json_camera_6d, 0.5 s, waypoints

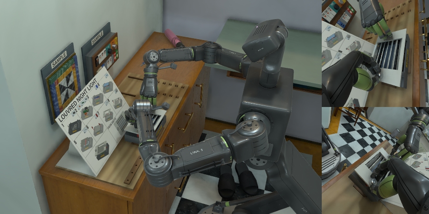R -37 -2 1799, -1 82 58, -7 57 -82, 14, tips 12 32 124, 24 62 124, 5 61 124, -10 43 56, -22 42 51. L -94 87 1671, -3 77 64, 30 62 -72, 5, tips 14 -39 122, 25 -57 124, 5 -61 124, -10 -40 60, -21 -40 55. Base. Camera 1181, 2 -80 -61
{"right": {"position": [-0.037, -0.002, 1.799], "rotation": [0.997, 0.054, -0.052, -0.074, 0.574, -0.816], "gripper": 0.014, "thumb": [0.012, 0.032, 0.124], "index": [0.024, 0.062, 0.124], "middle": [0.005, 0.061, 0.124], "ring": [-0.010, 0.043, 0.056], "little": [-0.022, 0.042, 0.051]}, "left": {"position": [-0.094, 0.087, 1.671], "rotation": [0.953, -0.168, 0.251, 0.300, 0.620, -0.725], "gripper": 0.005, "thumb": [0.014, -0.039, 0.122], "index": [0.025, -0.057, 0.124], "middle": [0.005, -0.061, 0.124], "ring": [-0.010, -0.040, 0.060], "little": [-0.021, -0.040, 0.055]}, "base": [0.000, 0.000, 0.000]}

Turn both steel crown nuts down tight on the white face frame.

{"right": {"position": [-0.036, -0.001, 1.798], "rotation": [0.792, 0.378, -0.479, -0.609, 0.433, -0.664], "gripper": 0.001, "thumb": [0.021, 0.057, 0.113], "index": [0.022, 0.050, 0.120], "middle": [0.005, 0.050, 0.119], "ring": [-0.010, 0.042, 0.056], "little": [-0.021, 0.041, 0.051]}, "left": {"position": [-0.093, 0.090, 1.674], "rotation": [0.954, -0.168, 0.247, 0.298, 0.618, -0.728], "gripper": 0.000, "thumb": [0.017, -0.051, 0.118], "index": [0.022, -0.053, 0.123], "middle": [0.005, -0.054, 0.122], "ring": [-0.010, -0.041, 0.056], "little": [-0.021, -0.042, 0.051]}, "base": [0.000, 0.000, 0.000]}
